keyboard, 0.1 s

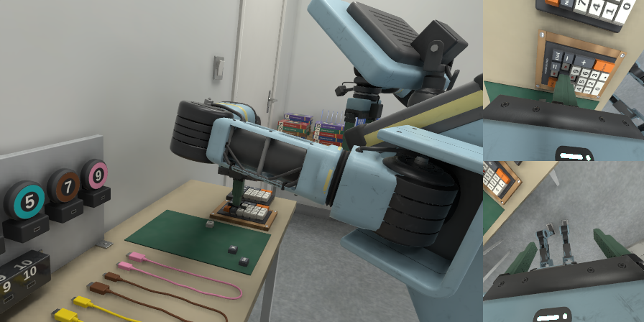R 331 165 887, 0 100 0, 68 0 73, 110. L 23 355 867, 0 100 -1, 95 0 -31, 0. Base. Camera 398, 3 27 96, 99 -10 0

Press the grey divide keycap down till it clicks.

L> f3
